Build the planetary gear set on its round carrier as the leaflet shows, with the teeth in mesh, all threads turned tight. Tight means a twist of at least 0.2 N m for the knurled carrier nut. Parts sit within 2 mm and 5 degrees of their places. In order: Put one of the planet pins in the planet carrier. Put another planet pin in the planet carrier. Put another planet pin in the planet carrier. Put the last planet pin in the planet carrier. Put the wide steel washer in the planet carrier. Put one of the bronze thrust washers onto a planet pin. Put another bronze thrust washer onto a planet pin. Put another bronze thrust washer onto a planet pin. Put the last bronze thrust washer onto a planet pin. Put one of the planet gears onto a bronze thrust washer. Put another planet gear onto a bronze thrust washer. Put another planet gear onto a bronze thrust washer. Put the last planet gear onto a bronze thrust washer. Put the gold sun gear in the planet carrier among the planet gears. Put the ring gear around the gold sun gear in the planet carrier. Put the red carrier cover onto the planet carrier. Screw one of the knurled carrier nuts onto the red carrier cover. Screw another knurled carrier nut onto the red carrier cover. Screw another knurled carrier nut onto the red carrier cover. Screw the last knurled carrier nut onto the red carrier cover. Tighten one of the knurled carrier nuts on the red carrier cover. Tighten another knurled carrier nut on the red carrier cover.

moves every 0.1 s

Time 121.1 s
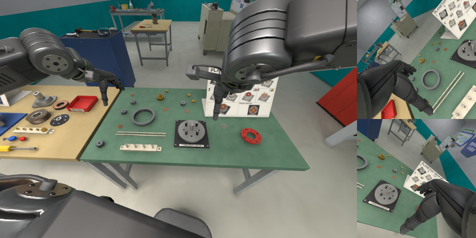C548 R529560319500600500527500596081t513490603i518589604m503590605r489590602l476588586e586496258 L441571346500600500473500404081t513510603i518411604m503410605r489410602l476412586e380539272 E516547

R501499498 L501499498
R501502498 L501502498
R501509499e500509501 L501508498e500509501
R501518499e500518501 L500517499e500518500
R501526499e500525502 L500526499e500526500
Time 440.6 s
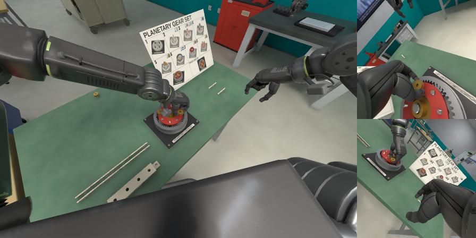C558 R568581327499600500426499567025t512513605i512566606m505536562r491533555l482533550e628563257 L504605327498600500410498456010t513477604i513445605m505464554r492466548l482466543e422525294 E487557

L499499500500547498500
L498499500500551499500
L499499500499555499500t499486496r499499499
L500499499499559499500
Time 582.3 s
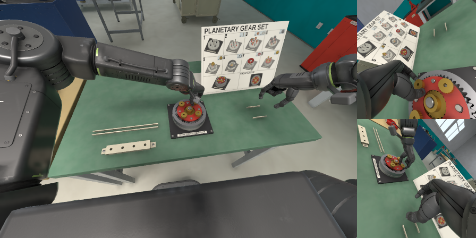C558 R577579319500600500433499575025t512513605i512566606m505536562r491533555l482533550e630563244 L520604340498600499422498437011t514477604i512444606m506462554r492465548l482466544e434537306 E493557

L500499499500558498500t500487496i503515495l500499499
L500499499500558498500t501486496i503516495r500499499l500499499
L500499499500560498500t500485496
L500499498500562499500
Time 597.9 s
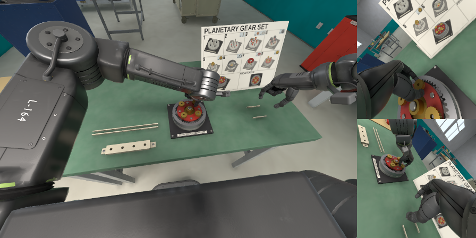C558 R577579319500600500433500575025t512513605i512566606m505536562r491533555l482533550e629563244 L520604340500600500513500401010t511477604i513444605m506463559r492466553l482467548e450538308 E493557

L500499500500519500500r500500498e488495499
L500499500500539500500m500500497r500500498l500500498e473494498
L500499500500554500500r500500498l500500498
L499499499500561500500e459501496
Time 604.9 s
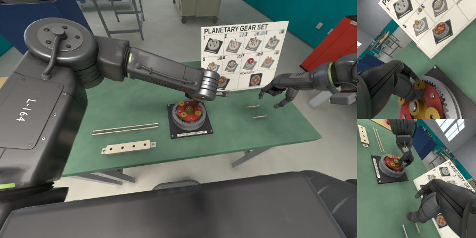C558 R577579319500600500433499575025t512513605i512566606m505536562r491533555l482533550e629563244 L520605340500600500514500401010t512477604i513445605m505464555r492466550l482467545e450537308 E493557

hold
Lm500499498r500499498l500499498
hold
L500500499500506500500
L500500500500525500500e483493498
L500500500500544500500r500499499l500499499
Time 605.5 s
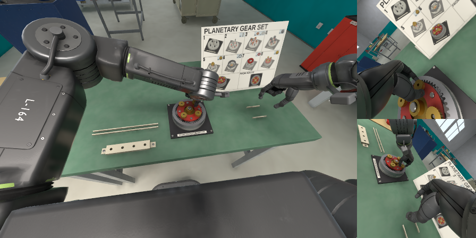C558 R577579319500600500433499575025t512513605i512566606m505536562r491533555l482533550e629563244 L520605340500600500504500400011t512477604i513445605m505463553r492465548l482466543e449536308 E493557

L500500499500557500500
L500500499500561499500e460504497
L500500499500562499500
L500500499500562499500
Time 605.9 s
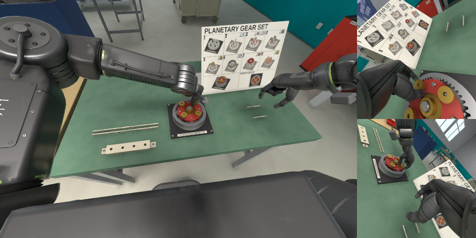C558 R577579319500600500433499575025t512513605i512566606m505536562r491533555l482533550e630563244 L520605340499600499438499421011t512477604i513445605m505463553r492465547l482465543e436536307 E493557

L500499499500560498500
L501499499500559498500
L500499499500559498500
L500500499499561498500
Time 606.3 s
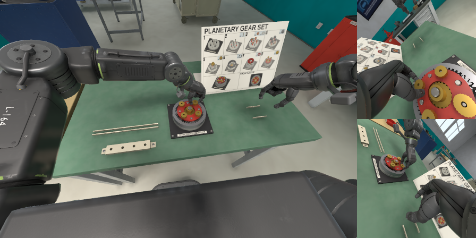C558 R577579319500600500433499575025t512513605i512566606m505536562r491533555l482533550e630563244 L520605340498600500402498481011t513477604i513445605m505463553r492465547l482465543e431547308 E493557

L501500498499562498500
L501500497499560498500e542526506
L501499497499542498500
L500499497499522499500
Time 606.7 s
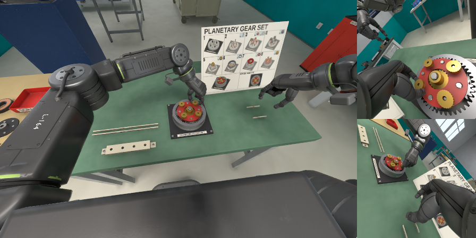C558 R577580319500600500433500575025t512513605i512566606m505536562r491533555l482533550e629563243 L520605340500600500412500548011t514477604i513445605m505463553r492465547l482465543e442558309 E493557

Lt499485496r500499499
hold
hold
hold
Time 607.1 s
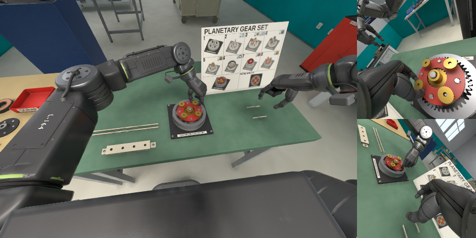C558 R577580319500600500433500575025t512513605i512566606m505536562r491533555l482533550e629563243 L520605340500600500415500553011t512477605i513445605m505463553r492464547l482465542e443558310 E493557

L500500499500479500500t500488497i501509498e483493499
L500500499501458500500t500496499i500503499
L499500499501443500500t501500500i500499500
L499499499500440499500t501501500i500498500e472460493
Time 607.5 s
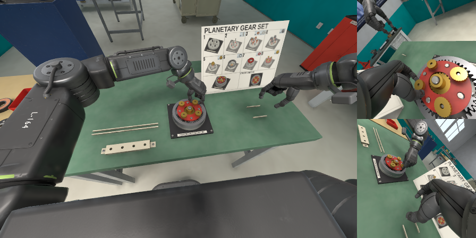C558 R577579319500600500433499575025t512513605i512566606m505536562r491533555l482533550e630563244 L520604340498600501401498516012t511478605i513444605m505463553r492464547l482465542e435552309 E493557

L499499499500441498500t501502500i500498500
L499499498500444498500
L499499497500445499500e512459494
L499499498500444499500i500501500
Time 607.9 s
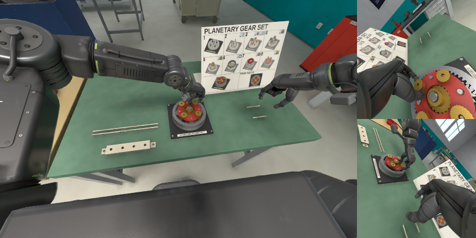C558 R577580319500600500433499575025t512513605i512566606m505536562r491533555l482533550e629563244 L520605340499600499414499449015t512480605i513442605m505463553r492464547l482465542e433535306 E493557

L499498500501441499500t500501500i500501500m500500502r500501501l500500501
L499498501502439500500t501499500i500498501m500501504r500501503l500501503
L499498500502438500500t501495500m500501509r500502509l501502508e541497503
L500498500502437500500e542512506
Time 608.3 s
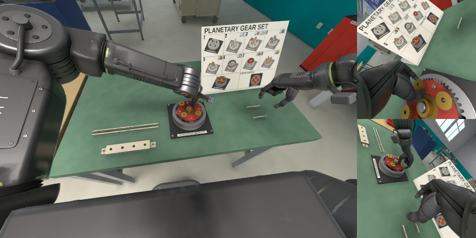C558 R577579319500600500433500575025t512513605i512566606m505536562r491533555l482533550e630563244 L520605340500600499469499405015t513479605i513440605m505464557r492465550l482466546e442532307 E493557

L500498499501450500500t500495500i500499500e533519506
L499499499501471501500t501496499i500505499r500500501l500500501
L498500499500488501500t502491498i501510498m500500498r500500498l500500498
Lt503486495i502515496m500500497
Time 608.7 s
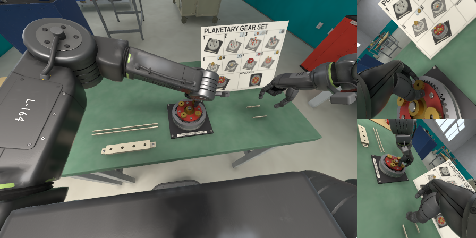C558 R577579319500600500433500575025t512513605i512566606m505536562r491533555l482533550e629563244 L520605340501600500513500401012t511478605i513443605m505464562r492466555l482467550e450537308 E493557

L499499499500499501500t503484495i502513496r500500497
Lt502484495i501513496m500500497l501500498
L500499500500513500500r500500498
L500499500500533500500m500500497r500500498l501500498e476496499
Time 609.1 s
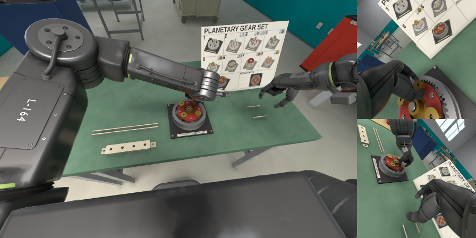C558 R577579319500600500433499575025t512513605i512566606m505536562r491533555l482533550e629563244 L520605340500600500510500401011t512477604i512444605m505464558r492466552l483467547e450537308 E493557

L499499500500551500500r500500498l500500498
L499499500500559500500e460498496
L500499499500562499500m500500497r500500498l500500498
L500499499500563499500
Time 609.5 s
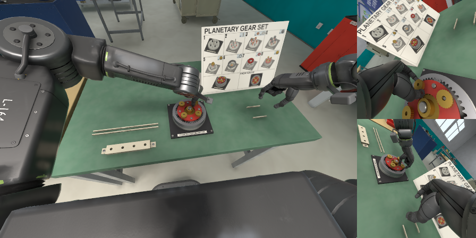C558 R577579319500600500433499575025t512513605i512566606m505536562r491533555l482533550e630563244 L520605340499600499448499415011t512477604i512444605m505464556r492466550l482467545e437536307 E493557

L500499499500562499500
L501499500500559498500m500499499r499499498l500499499
L501498500500558498500
L501499499500559498500
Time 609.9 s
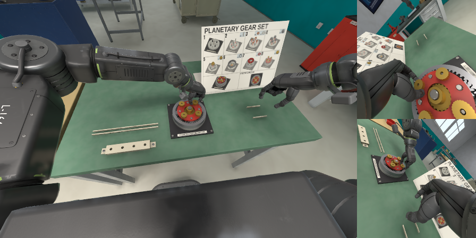C558 R577579319500600500433499575025t512513605i512566606m505536562r491533555l482533550e630563244 L520605340498600500404498471011t512478604i513445604m505463553r492465548l482467544e431544307 E493557

L500499498500561499500
L500499498499562499500
L500499497499554499500t499484496r500499499l500499499e541518505
L500499497499534499500
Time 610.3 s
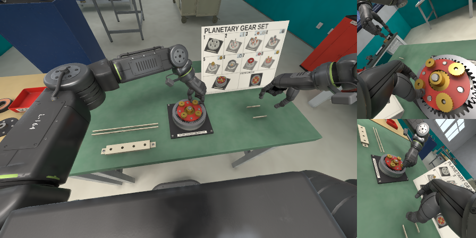C558 R577579319500600500433499575025t512513605i512566606m505536562r491533555l482533550e629563244 L520605340499600500409499541011t514477604i513444605m505463553r491465547l482466543e440558309 E493557

L500498497
L500499497500504500500
hold
L499499499500500500500
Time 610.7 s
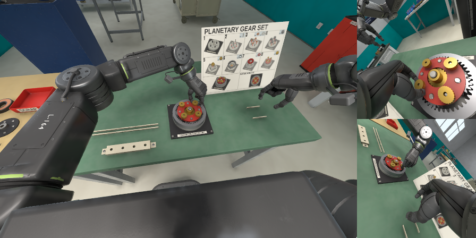C558 R577580319500600500433500575025t512513605i512566606m505536562r491533555l482533550e630563243 L520605340501600500415501553011t514477605i513445605m505463553r491464547l482465543e443558310 E493557

Lt497484495r500499500
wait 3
L500499498t498490497i502509498
L500499497501500501500t499498500i500502500
Lt500501500i500499500
L500499498t500501500i500498500
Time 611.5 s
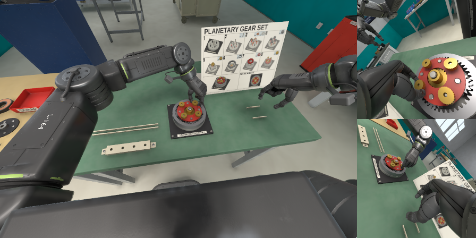C558 R577580319500600500433500575025t512513605i512566606m505536562r491533555l482533550e629563243 L520605339500600500415500553013t513479605i512444605m505463553r492464547l482465543e443558310 E493557

Lt500501500i500497500
Li500498500
Li500500499
L499498499i500501500
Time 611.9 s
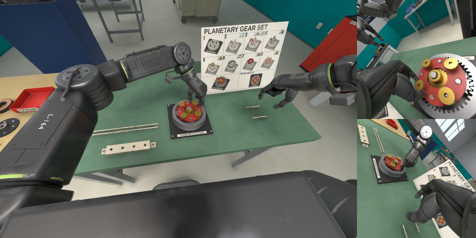C558 R577580319500600500433499575025t512513605i512566606m505536562r491533555l482533550e629563244 L520605340500600500415499553016t513481605i513442604m505463553r492464547l482465543e443558310 E493557

L499490498t500499499e500492500
L499482498t500500499i500499500e500483501
L499482498502498500500e497482500
L499487498504495499500t500502500i500499500m500500502r500500501l500500501e491485499
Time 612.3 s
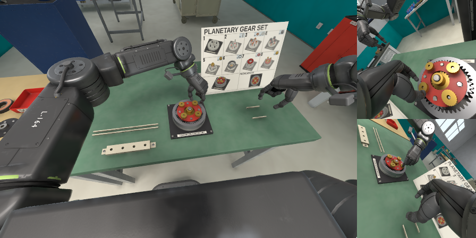C558 R577580319500600500433499575025t512513605i512566606m505536562r491533555l482533550e629563243 L520600339500600502414499552016t513481604i513442604m505463553r492464547l482465543e442554310 E493557

L499493498508491499500i500498500m500500505r500502503l500501503
L499496498512487498500t499501500i500498501m500501506r500502506l501502506
L499499497515485498500m500501506r500501503
L499499496516484498500m500500504r500500502l500500503
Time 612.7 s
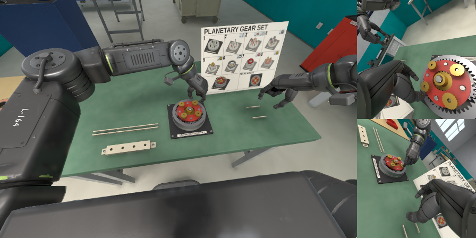C558 R577580319500600500433499575025t512513605i512566606m505536562r491533555l482533550e629563244 L520600339500599516407494537018t513482604i513440605m506464560r492466552l482467548e436549309 E493557

L500499496516484498500m500500502r500500502l500500502
L500499496515484498500m500500502
L500499497515484498500e496467493
L499500496516484498500r500500502
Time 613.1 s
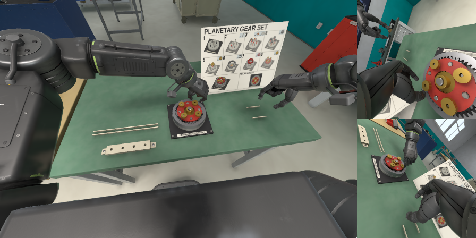C558 R577580319500600500433500575025t512513605i512566606m505536562r491533555l482533550e629563244 L520599339496594534402490516018t512482604i513439605m506464562r492466553l482467549e431540307 E493557

L499500496516484498500
L500500496516484498500e507480496
L500500496515484498500e506494500
L500500497516483498500e506506503
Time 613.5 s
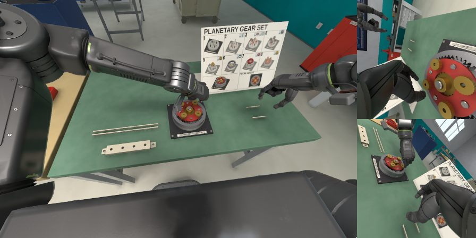C558 R577580319500600500433499575025t512513605i512566606m505536562r491533555l482533550e629563244 L520600339489586550401491495018t512482604i513439605m506464562r492466555l482467550e433531305 E493557

L501500498516483497500
L501500498516483497500
L502500498516484498500
L501501498515485498500
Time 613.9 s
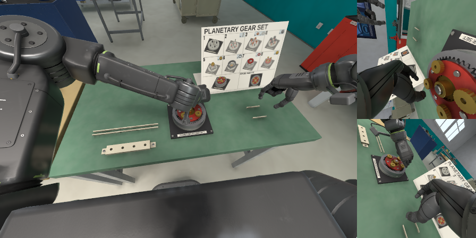C558 R577580319500600500433500575025t512513605i512566606m505536562r491533555l482533550e629563244 L520599339480575563404496473018t512482604i513439605m506464562r492466555l482467550e436535307 E493557

L501504498511489499500
L500509498506494499500
L499514498
L499517499
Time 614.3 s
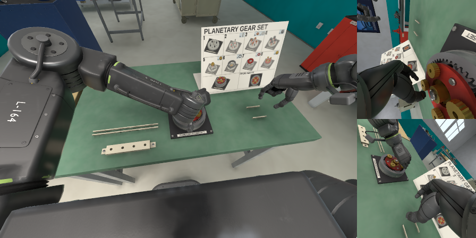C558 R577580319500600500433499575025t512513605i512566606m505536562r491533555l482533550e629563244 L521603339476571566406500466018t512482604i513439605m506464562r492466555l482467550e440540308 E493557

L499512499e503508502
L499506499e502503501
Le502499500
hold
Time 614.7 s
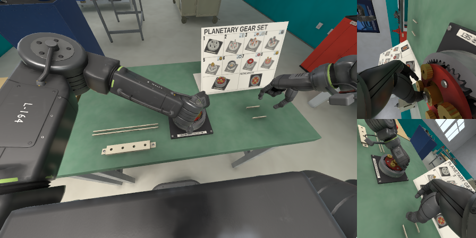C558 R577580319500600500433499575025t512513605i512566606m505536562r491533555l482533550e629563244 L521606339476571566406500466018t512482604i513439605m506464562r492466555l482467550e441542309 E493557

hold
hold
L498499500t500498500i500503500
L498499500501500500500t500496500i500505500
Li500505500
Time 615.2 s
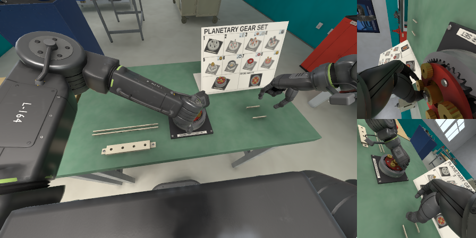C558 R577580319500600500433499575025t512513605i512566606m505536562r491533555l482533550e629563244 L520605339476571567406500466014t513480604i513443605m506464562r492466555l482467550e440542309 E493557

Lt500496500i500505500
Lt500501500i500505500
Lt500495499i501506498
Lt501483495i503517494m500500498r500500499l500500499
L499500499t503471489i505527487m500500497r500500498l501500498
L499500498500501500500t503468487i505529486
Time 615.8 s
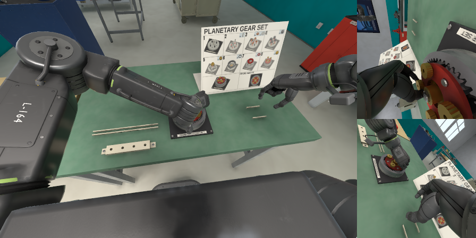C558 R577580319500600500433499575025t512513605i512566606m505536562r491533555l482533550e629563244 L520605339476570567406500466011t513478604i513446605m506464561r492466554l482467549e440542309 E493557

L499499498500505500500m500500497r500500498l501500498
L498499498500511500500m500500497r500500498l501500498
L498499498500514500500r500500498
L498500498500515500500i505529485m500500497r500500498l500500498
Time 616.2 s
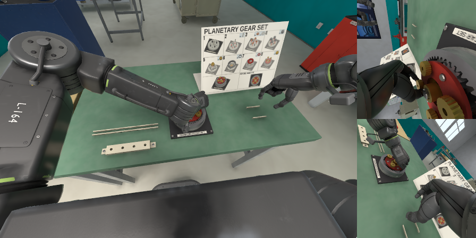C558 R577580319500600500433499575025t512513605i512566606m505536562r491533555l482533550e629563244 L520605339483570569403500476010t513478604i513446605m506464557r492466552l483467546e437541308 E493557

L498500498500510500500
Lt503470487m500500497r500500498l500500498
L499499499500502500500
hold
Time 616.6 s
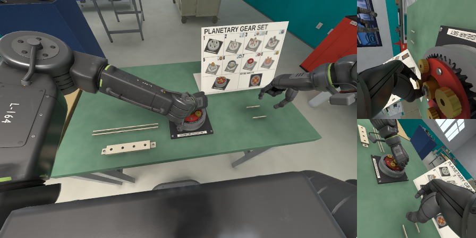C558 R577580319500600500433499575025t512513605i512566606m505536562r491533555l482533550e629563244 L520605339488570570401500484010t513477604i513446605m506464554r492466550l482467544e434541308 E493557

Lm500499499r500499498l500499499
L500499499500501499500
L499499498500506499500
L498499498500512500500
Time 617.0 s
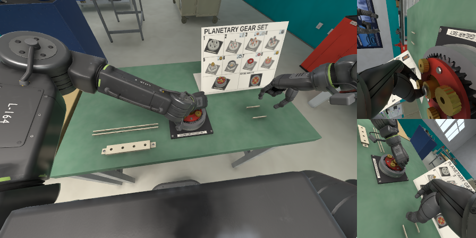C558 R577580319500600500433499575025t512513605i512566606m505536562r491533555l482533550e629563244 L520605339492570570401500488010t514477604i513446605m506463553r492465548l482466543e433541307 E493557

L498500498500516500500e487493496
L498500499500516500500
L498500498500512500500r499499499l500499499
hold
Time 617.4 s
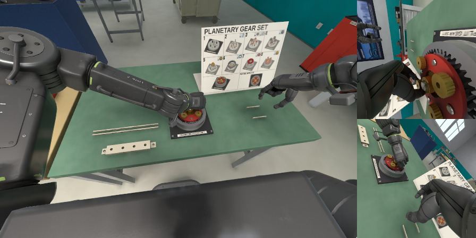C558 R577580319500600500433499575025t512513605i512566606m505536562r491533555l482533550e630563244 L520605339503570571400500505010t514477604i513446605m506463553r492465547l482466543e430539306 E493557

hold
hold
L499499499500505499500
L498499499500511499500
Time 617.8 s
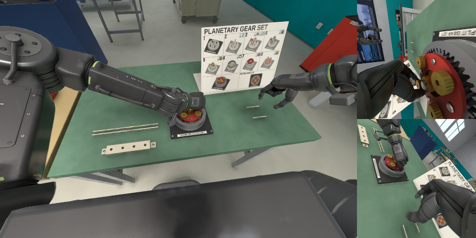C558 R577580319500600500433499575025t512513605i512566606m505536562r491533555l482533550e629563244 L520605339506570571400500508010t514477604i513446605m506463553r491464547l482465543e429539306 E493557

L498499499500515500500
L498500499500515500500
L498500499500510500500
hold
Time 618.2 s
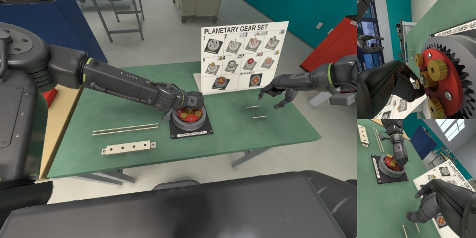C558 R577580319500600500433500575025t512513605i512566606m505536562r491533555l482533550e629563243 L520606339516570569403500523010t513477604i513446605m506463553r491464547l482465543e426537304 E493557

hold
L499499496500501500500
hold
hold
L499499498t502471488i506530485
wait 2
L499499498
L499499499
hold
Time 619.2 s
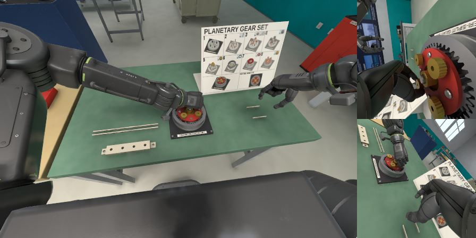C558 R577580319500600500433499575025t512513605i512566606m505536562r491533555l482533550e629563243 L520605340517570569403500524009t513476604i513446605m506463553r491464547l482465543e426537304 E493557

hold
hold
L499499499
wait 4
Lt500484495i503518494
Lt500498500i500502500
Lt500501500i500499500
Lt500501500i500499500
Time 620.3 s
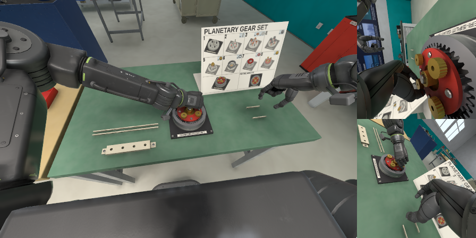C558 R577580319500600500433499575025t512513605i512566606m505536562r491533555l482533550e629563244 L520605340517570569403500524012t513478604i512444605m506463553r491464547l482465543e426536305 E493557

Lt500501499i500499499
Lt500502500i500498500
Lt500504500i500496500
hold
Li500498500m500501503r500500502l500500502
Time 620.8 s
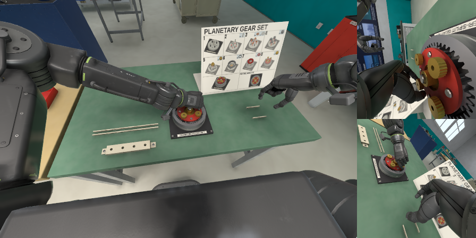C558 R577580319500600500433499575025t512513605i512566606m505536562r491533555l482533550e629563244 L520605340517570569403500524018t513482604i512440605m506463553r491464547l482465543e426536305 E493557

Lm500501506r500501503l500501503
Lm500501506r500502506l501502505
Lt499500500m500500505l500501503
Lm499499504r500500503l500500503
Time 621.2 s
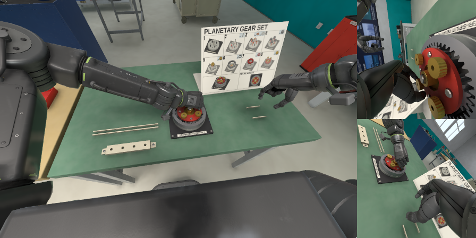C558 R577580319500600500433499575025t512513605i512566606m505536562r491533555l482533550e629563244 L520605340517570569403500524018t513482604i512440605m506464560r491466553l482467547e426536305 E493557

Lr500500502l500500502
L500500498500497500500
L500499496500490500500m500500501r500500502
L501499495500485500500l501500501
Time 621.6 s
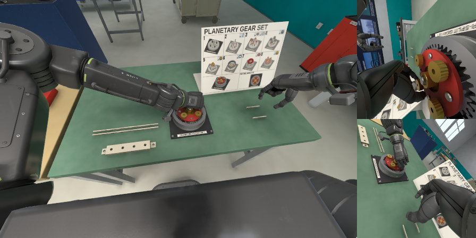C558 R577580319500600500433499575025t512513605i512566606m505536562r491533555l482533550e629563244 L520605339512571570402500518018t512482604i512439605m505463562r491466555l482467549e427537305 E493557

L501499496500481500500
L501500497500480500500
L501499499500480500500
L502499499501480500500
